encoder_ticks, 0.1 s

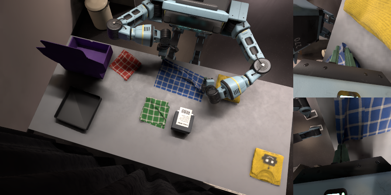R joints 135 39 -94 143 -89 87 14, 339 -132 856, 13 0 -99, 99 1 13, 1. L joints 123 41 -102 91 135 -98 -23, 419 187 825, -72 -24 -65, 62 20 -76, 18. Torso joints 298. Base. Camera 1026 4 2142, -28 -12 -95, -28 96 -4
3588,2488,980,3675,1030,3037,2205,1,3453,2512,893,3079,3582,930,1781,18,298,0,0,2048

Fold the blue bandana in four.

3588,2488,980,3676,1029,3037,2205,0,3454,2513,894,3091,3582,934,1791,18,298,0,0,2048
